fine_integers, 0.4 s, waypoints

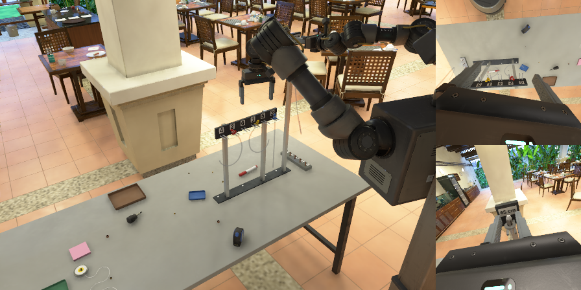R 760 103 772, 96 27 -11, 28 -96 0, 30. L 508 405 631, 0 0 -100, 0 100 0, 110. Base. Camera -660 856 1194, 83 -20 -53, -26 -96 -4
75975,10321,77247,-21855,-3104,-19660,2970,50839,40468,63129,0,-31414,6,11000,0,0,0

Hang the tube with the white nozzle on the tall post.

74334,9809,77506,-21846,-3096,-19653,2970,50858,40461,63123,0,-31414,3,11000,-5,0,-1
